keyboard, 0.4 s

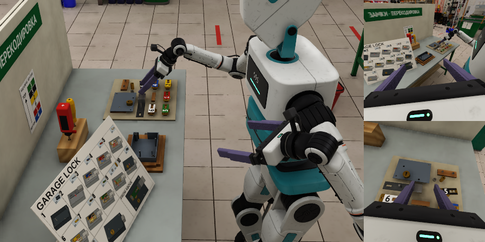R -178 987 1601, -64 77 1, 1 0 100, 66. L 155 724 903, -64 41 65, 67 -13 74, 128. Base. Camera 1043, 0 59 81, 100 0 0

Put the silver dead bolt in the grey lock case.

R> a1 f2 s3
